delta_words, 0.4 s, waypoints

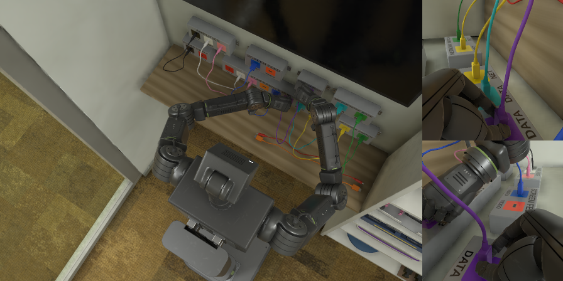R 270 1357 671, 37 71 61, -87 2 50, 2, tips 17 31 103, 13 54 106, 5 38 52, -8 36 47, -18 36 43. L 212 1507 706, 39 69 61, -83 -3 56, 4, tips 15 -28 104, 14 -51 107, 5 -38 53, -9 -36 47, -18 -35 42. Base. Camera 2504, -7 94 34, 100 7 0

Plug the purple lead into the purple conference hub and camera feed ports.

R right 6 down 2 away 6 cw 1 close 2t499526487i506468484m500500500r500500500l500500500 L right 2 down 2 away 8 tipaway 0 close 4t501470485i506534481r500500500l501501501 B500500500
